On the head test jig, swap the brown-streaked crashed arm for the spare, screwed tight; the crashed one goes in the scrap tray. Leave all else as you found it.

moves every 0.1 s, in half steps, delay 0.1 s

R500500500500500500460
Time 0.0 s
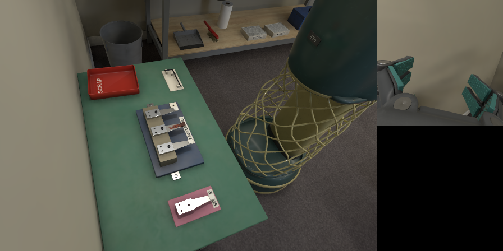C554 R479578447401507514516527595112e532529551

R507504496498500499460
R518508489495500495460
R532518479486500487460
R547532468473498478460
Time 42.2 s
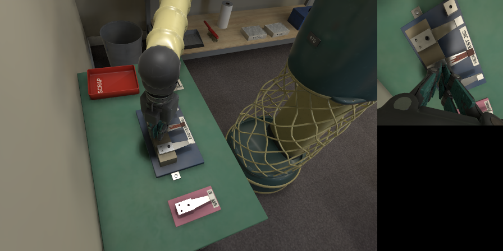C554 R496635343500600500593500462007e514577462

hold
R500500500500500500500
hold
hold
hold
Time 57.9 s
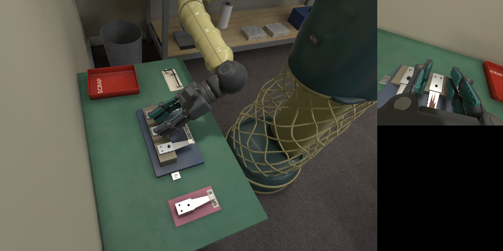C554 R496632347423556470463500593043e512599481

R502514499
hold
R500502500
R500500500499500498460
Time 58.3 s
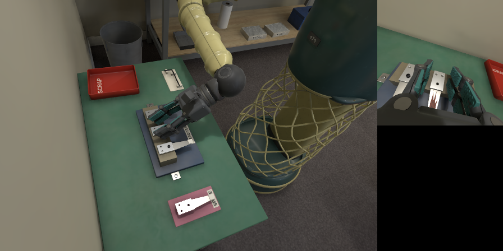C554 R496634347423556470463500593043e513600481

R500500500499500498460
R500500500500500500460
R500500500500500500471
hold
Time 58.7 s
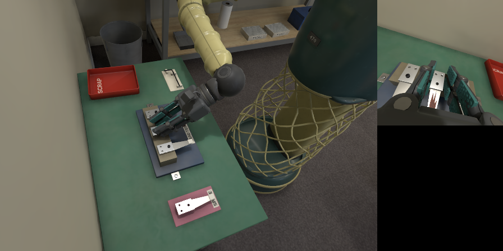C554 R496634347424557470464501593028e513601482

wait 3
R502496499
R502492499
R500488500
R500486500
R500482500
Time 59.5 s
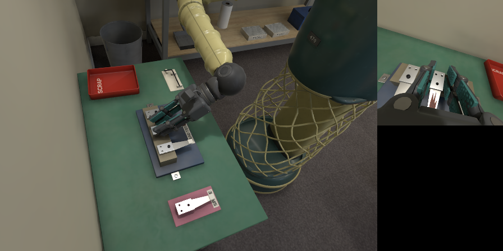C554 R496633347424557470464501593028e512600481

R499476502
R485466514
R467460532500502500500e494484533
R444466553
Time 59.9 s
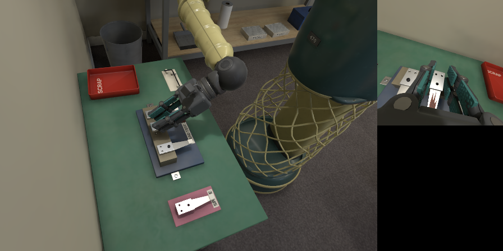C554 R495627348423557470464501593029e512597483

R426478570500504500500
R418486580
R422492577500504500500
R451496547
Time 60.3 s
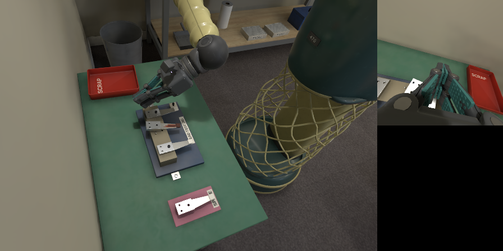C554 R483622360423557471466501594000e511593498

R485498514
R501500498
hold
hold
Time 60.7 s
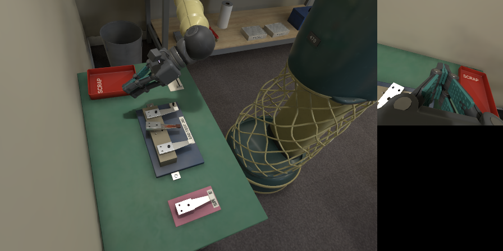C554 R474622368423557472467501594000e511592504

R507500494500500500538
R518500483
R535500468
R546500456498502501500
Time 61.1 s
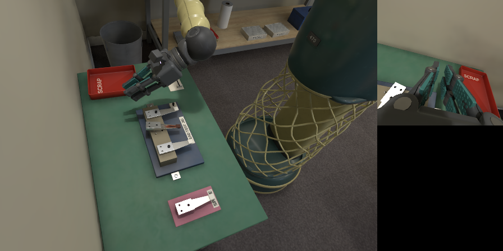C554 R476622367423557472467501594027e511593503

R556502447487512506500
R561506442477522508500
R553514450477522508500
R539522462482518509500
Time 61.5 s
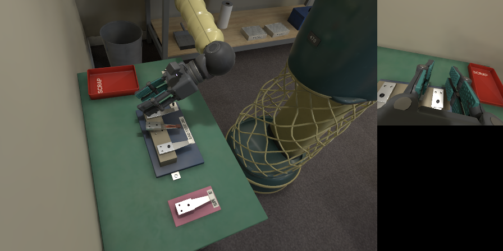C554 R487622356419552474475508596038e511596489

R521522480487510506500
R510518491495504504500
R503512497
R501504498500500500500
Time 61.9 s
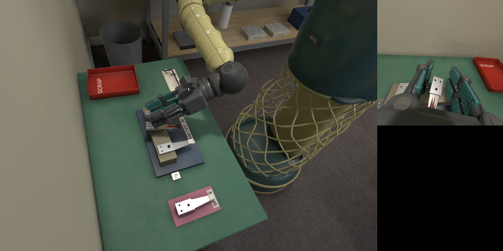C554 R492627351415546477483517597038e513602481

R500500500
hold
R501500502
R501508502
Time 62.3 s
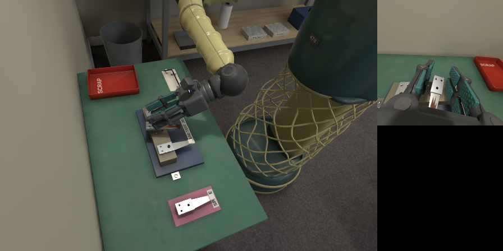C554 R493627350415546477483517597038e513602481

R501516502498500501500
R501520502e504520505
R500518500
R500516500
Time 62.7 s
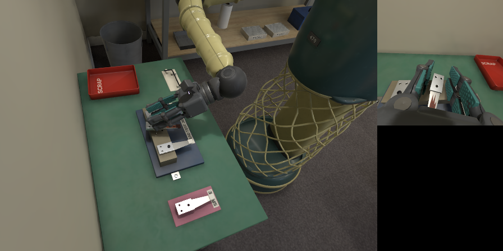C554 R493630351414546476483518597038e513605482

R500512500
hold
hold
R502500499500500500462
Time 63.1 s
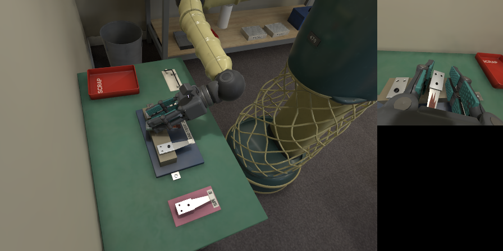C554 R493633351414546476483518597038e514606482

hold
hold
hold
hold
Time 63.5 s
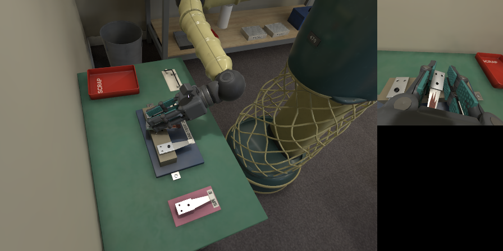C554 R493633351414546476483518597028e514606482

hold
hold
R499498498
R501498498
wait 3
R500496500
R500492500
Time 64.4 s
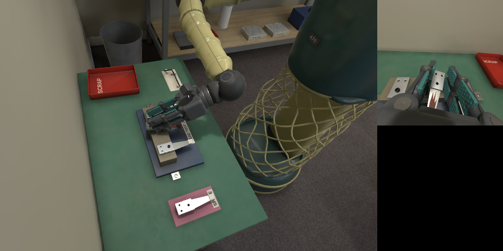C554 R493633351414546476483518597028e514606481

R500484500
R500478500
R500470500
R499466502
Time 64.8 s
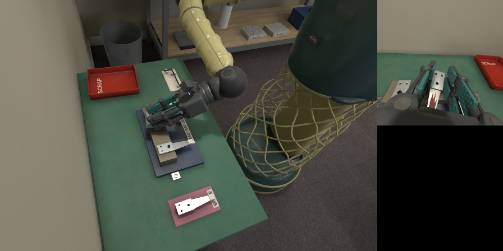C554 R493629351414546476483518597028e513604481

R487462514
R471460529
R447466550
R431476566
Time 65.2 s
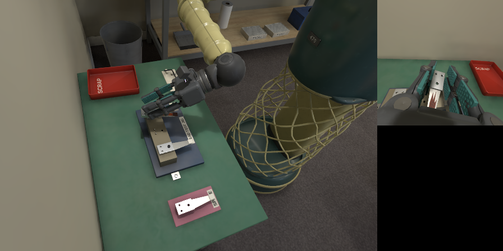C554 R488620355414546476483518597028e512600485

R421486575
R419494576504498499500e500492585
R418502578510496497500
R418508578515492496500
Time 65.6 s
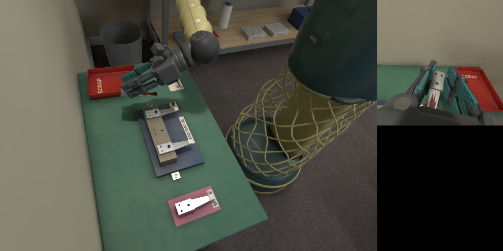C554 R471618371415547477482515597028e511597503

R418514580519490495500
R420522578519490493500
R424530572517490493500e510494561
R431538566517492495500
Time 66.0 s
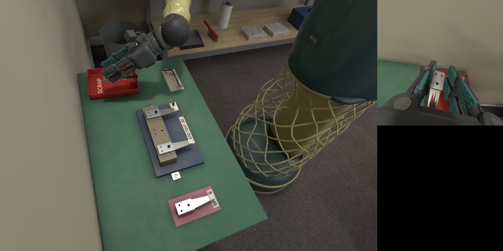C554 R453622388419554478475503597028e513592519

R446544554514494496500
R462544537508496498500
R481538520
R494528508
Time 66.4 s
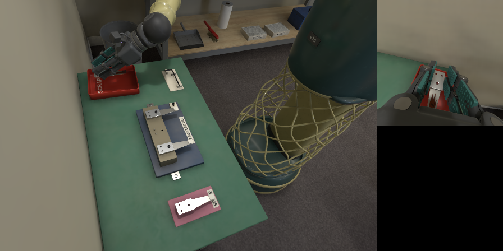C554 R442632399421557479471496596028e515593528

R501514502
hold
hold
R499508496501498498500
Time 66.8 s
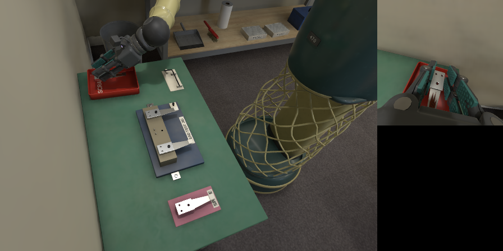C554 R442635399421557479471496596028e515594529

R499520496503498495500
R499526496
R499524498
R500522500
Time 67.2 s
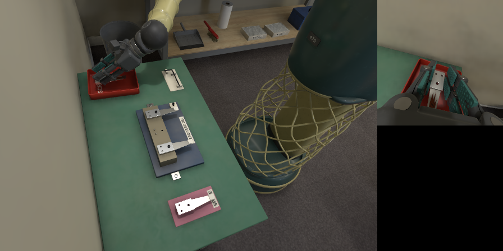C554 R442639399422559479470495595028e515595528

R500522500
R502518499
R502512499500500500514
R502506499
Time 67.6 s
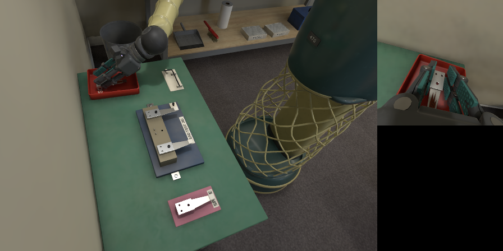C554 R442643399422559479471495595028e515597527

hold
hold
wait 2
R500494500
R500488500
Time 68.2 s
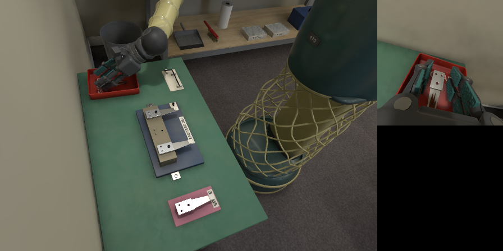C554 R442644399422559479471495595042e515597527

R502480499
R501474498e501498502
R499466498e499490502
R501460498e498484499
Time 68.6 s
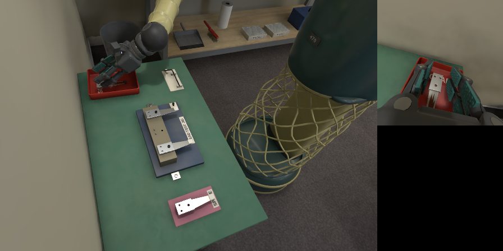C554 R442639399422559479470495595042e515596528

R514458482e494482487
R528462459
R548472433
R560474415
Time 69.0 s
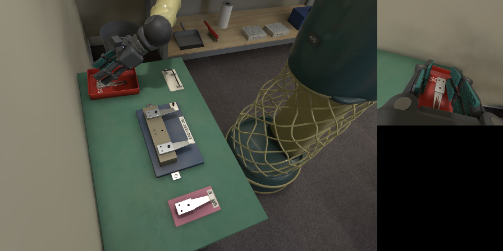C554 R446631393422559479470495595042e514593525

R568480407499498502500e487498423
R569486404e491504420
R569492404498498501500e493506415
R569492403498498501500e496504410
